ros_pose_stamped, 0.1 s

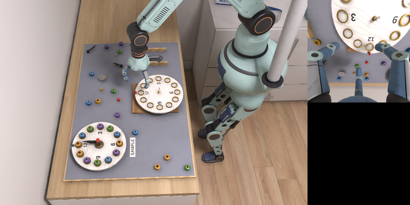R 493 146 109, 0 1 -100, 47 88 1, 93, tips 0 -60 147, 45 26 147, -44 26 146. Base. Camera 469 1031 1126, -3 -59 -81, -100 4 0
pose: {position: {x: 0.4928, y: 0.1460, z: 0.1086}, orientation: {x: 0.243, y: 0.970, z: 0.006, w: 0.000}}
gripper: {position: 0.0929}
thumb: {thumb_x: 0.0000, thumb_y: -0.0598, thumb_z: 0.1470}
index: {index_x: 0.0454, index_y: 0.0263, index_z: 0.1467}
middle: {middle_x: -0.0440, middle_y: 0.0258, middle_z: 0.1465}
base: {forward: 0.0000, left: 0.0000, turn_left: 0.000}

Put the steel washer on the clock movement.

pose: {position: {x: 0.5386, y: 0.1250, z: 0.1089}, orientation: {x: 0.234, y: 0.972, z: 0.002, w: 0.004}}
gripper: {position: 0.0739}
thumb: {thumb_x: 0.0000, thumb_y: -0.0511, thumb_z: 0.1466}
index: {index_x: 0.0354, index_y: 0.0203, index_z: 0.1427}
middle: {middle_x: -0.0340, middle_y: 0.0198, middle_z: 0.1405}
base: {forward: 0.0001, left: 0.0000, turn_left: 0.000}
